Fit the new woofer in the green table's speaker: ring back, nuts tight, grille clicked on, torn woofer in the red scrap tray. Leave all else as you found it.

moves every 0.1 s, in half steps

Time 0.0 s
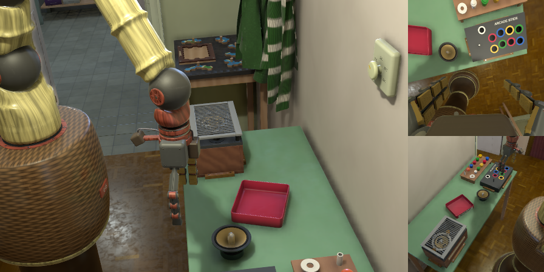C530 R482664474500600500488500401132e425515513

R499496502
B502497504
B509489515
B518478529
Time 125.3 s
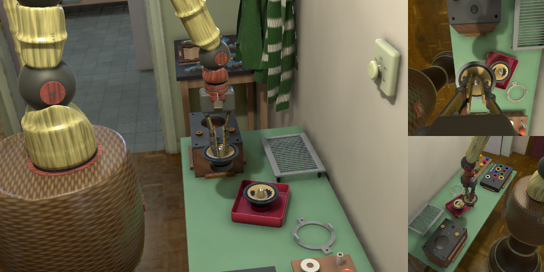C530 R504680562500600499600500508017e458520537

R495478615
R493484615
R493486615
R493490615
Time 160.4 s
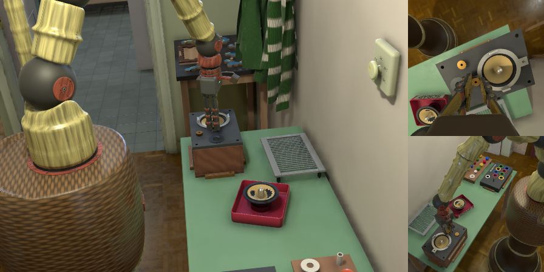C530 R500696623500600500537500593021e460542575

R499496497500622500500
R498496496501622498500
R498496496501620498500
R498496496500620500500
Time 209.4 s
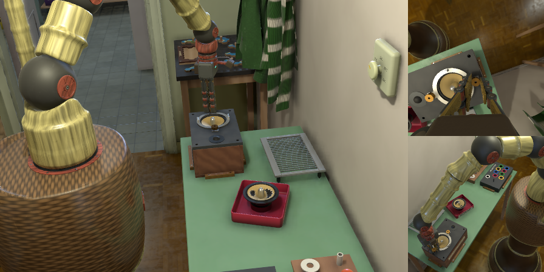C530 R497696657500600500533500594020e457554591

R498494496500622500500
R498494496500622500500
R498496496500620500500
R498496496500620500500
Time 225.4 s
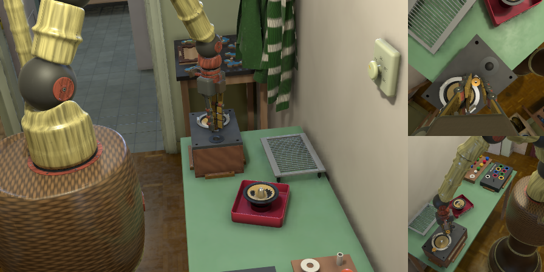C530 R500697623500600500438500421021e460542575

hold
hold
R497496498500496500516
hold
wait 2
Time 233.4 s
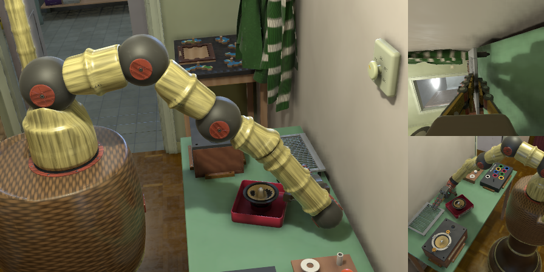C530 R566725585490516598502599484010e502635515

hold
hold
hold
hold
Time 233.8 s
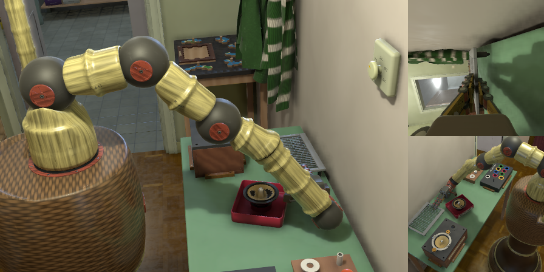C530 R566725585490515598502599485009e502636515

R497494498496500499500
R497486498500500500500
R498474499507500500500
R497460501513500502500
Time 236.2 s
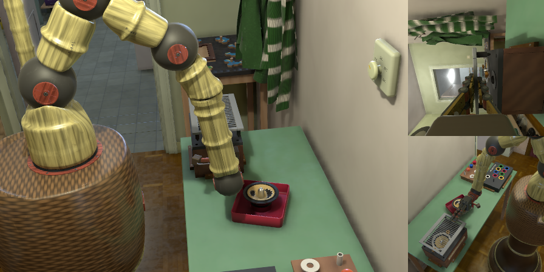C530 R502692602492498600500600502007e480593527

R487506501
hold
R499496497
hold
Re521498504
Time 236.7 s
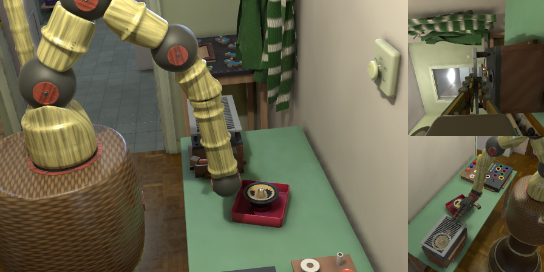C530 R501693602491498600500600502007e480594527

hold
Re518498505
hold
hold
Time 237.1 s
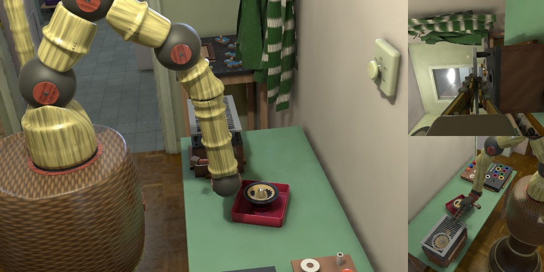C530 R501693602492498600500600502007e482593528

hold
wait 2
R501496496
hold
hold
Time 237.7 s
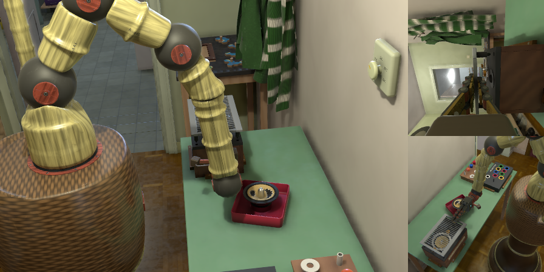C530 R501693602492498600500600502007e482593527

R497496498
hold
hold
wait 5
R498498499498502499500
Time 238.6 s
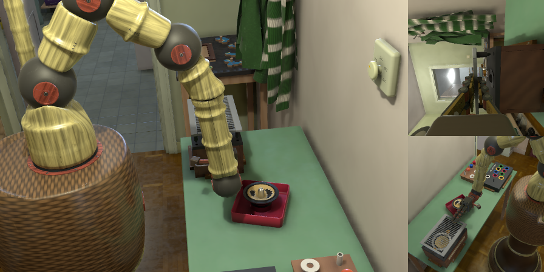C530 R501693602492498600500600502007e482593527

R499500502497502498500
R499502502497502498500
R498504499497500498500
R498506499
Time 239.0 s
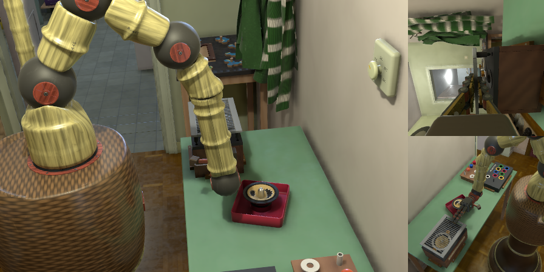C530 R501695603492501600501600499007e481593528

R499506497
R499506497
R498504496
R498502499
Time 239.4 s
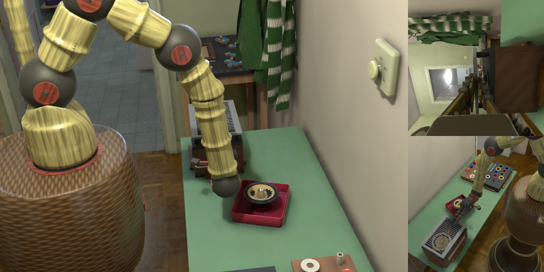C530 R501697603492501600501600499007e482594528

R498502499
hold
R499498497500502500500
hold
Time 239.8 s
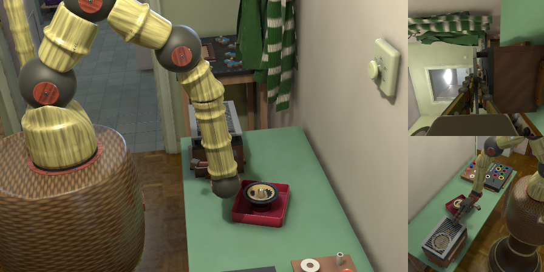C530 R501697603493502600501600499007e482595528

hold
R498496499500500500516
hold
hold
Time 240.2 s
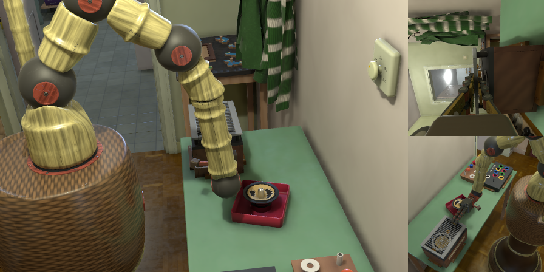C530 R501697603492502600501600498007e482594528

hold
hold
hold
hold
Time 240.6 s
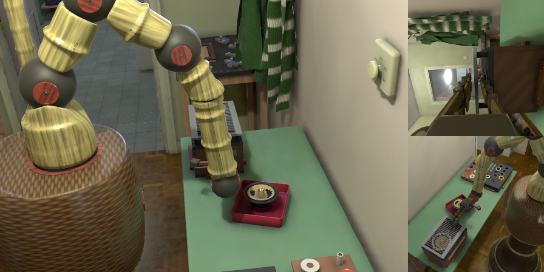C530 R501697603493502600501600498023e482594528

hold
R499498494
R498496484
R500496471
R501496452
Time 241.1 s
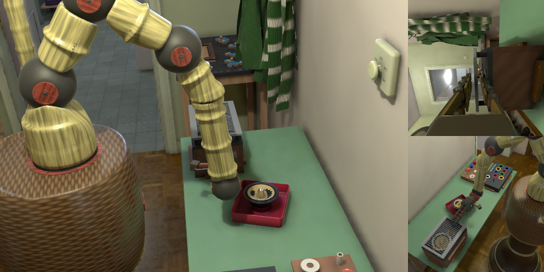C530 R502697599493502600501600498023e482594526

R501494441
R501480445497500501500
R501464462493500500500
R501444484484500499500
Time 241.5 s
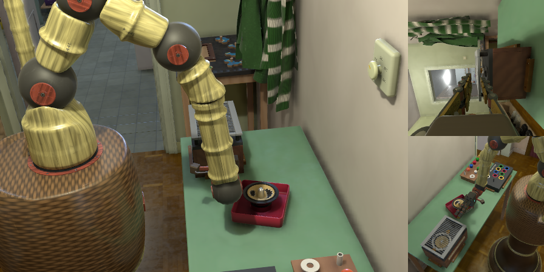C530 R502693590493505600501600495023e482590519

R496434502479498498477
R497444519475498498500
R495468535474498499500
R497486555469500499500
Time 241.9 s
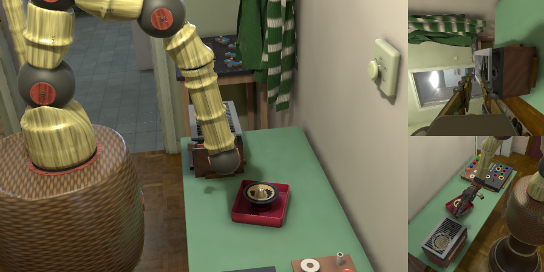C530 R502684595493522597502597478022e475571521

R497494570463500497500
R495496579459500497500
R494496578458500498500
R492494577460500499500
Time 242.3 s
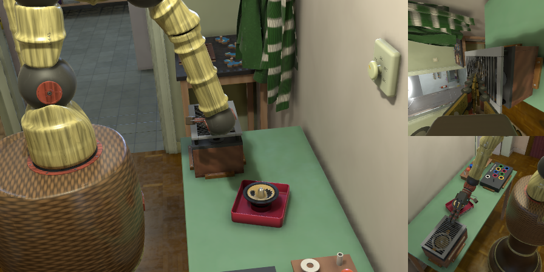C530 R501684611494548587503588452000e467557533

R495494576461500498500
R496494574459500497500
R495496572461500498500
R497496558466500497500
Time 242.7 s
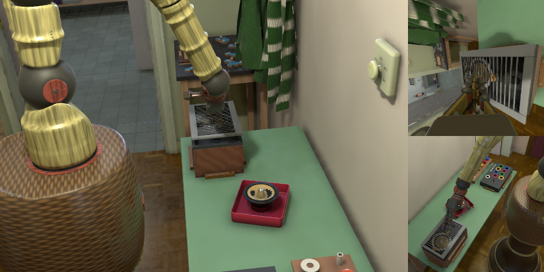C530 R500684626495570571505571430000e459546545

R495504543475500498500
R496518524487500498500
R498530511
R499530502500500500500
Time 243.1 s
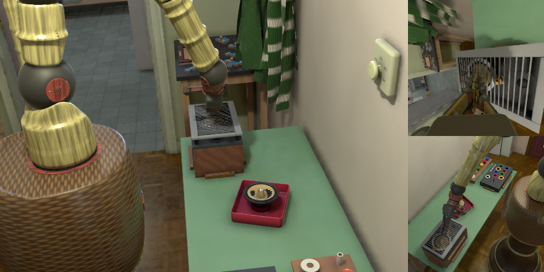C530 R499689631495576564506565424000e459546552

R500522500500500500500
R497516498
R497514498
R497512498
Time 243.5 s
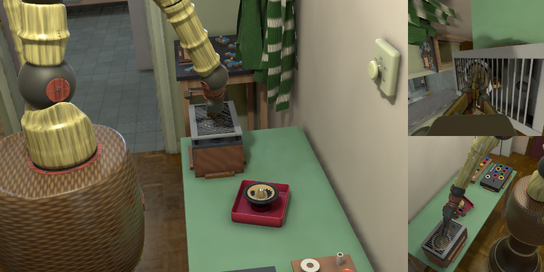C530 R500692632496576564506565424000e460549553

R497518498
hold
hold
hold
hold
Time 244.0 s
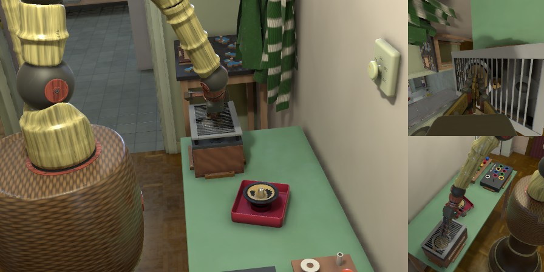C530 R500693632496576565506565424000e461550554

hold
R495518497
R495522497
R495526497
R495528497
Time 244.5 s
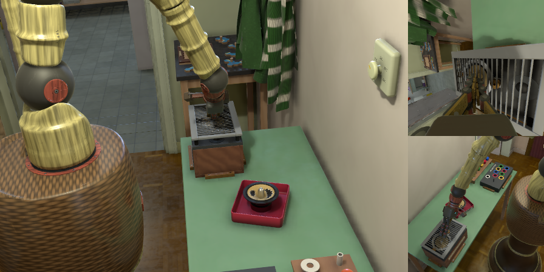C530 R500693632496576565506565425000e461551554

hold
hold
R497516498
R497502498
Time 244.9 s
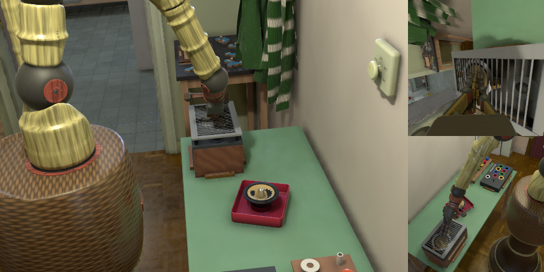C530 R500693632495576565506565425000e461551554

R496478495
R497452491498500499540
R497432472500500500540
R498426453500500500540
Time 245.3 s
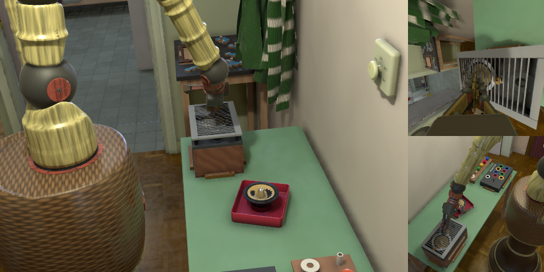C530 R500685629495576564506565424000e458544551

R499430430500500500540
R504434416500500500540
R505438407500500500540
R506438408500498500540
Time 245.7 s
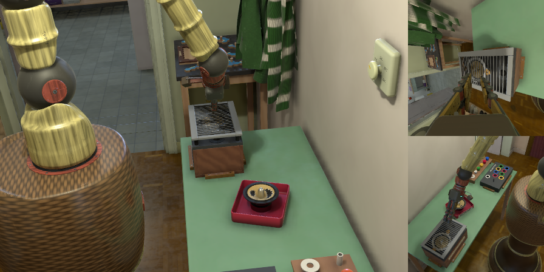C530 R501672613496576565506565424028e453533540

R504444418499498502536
R503454430
R502468451
R501478467
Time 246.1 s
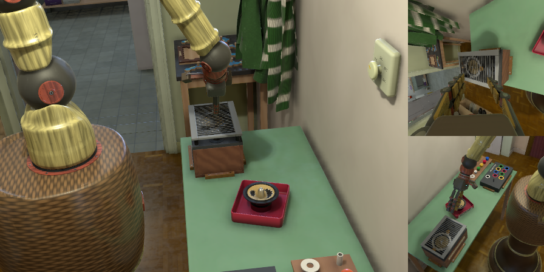C530 R502664600495576564506565424060e449526531

R499488483
R498494492500500500500
hold
hold
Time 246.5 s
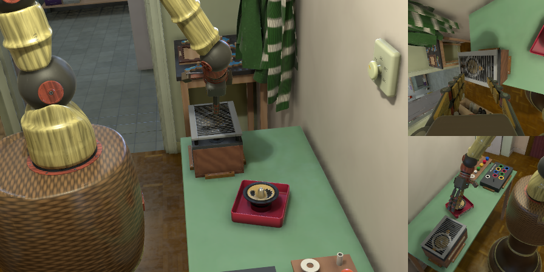C530 R502663599495576564506565424060e449525530

hold
hold
hold
hold
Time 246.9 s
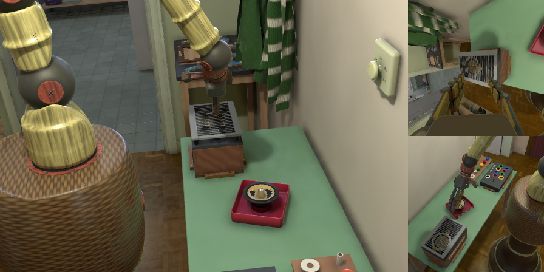C530 R502663599495576564506564424060e449525530

hold
hold
hold
hold
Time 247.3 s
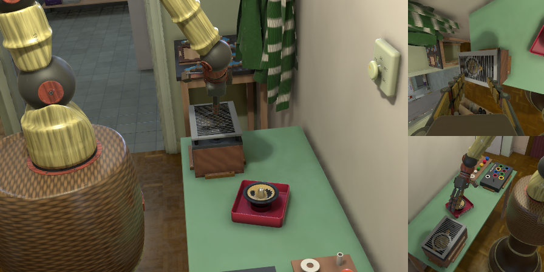C530 R502663599495576564506564424060e449525530

done
